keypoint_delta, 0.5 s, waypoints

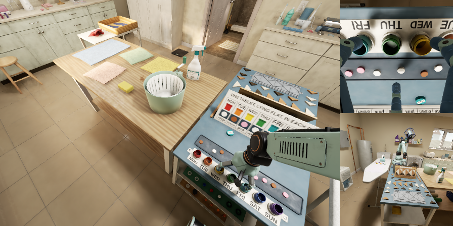R 282 600 165, -1 100 0, -35 0 94, 117, tips 0 -67 147, 58 33 147, -57 33 147. Base. Camera 665, 0 77 64, 100 0 0

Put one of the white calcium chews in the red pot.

R495494523487500534512499466t500513500i482489500m519488498 B500500500
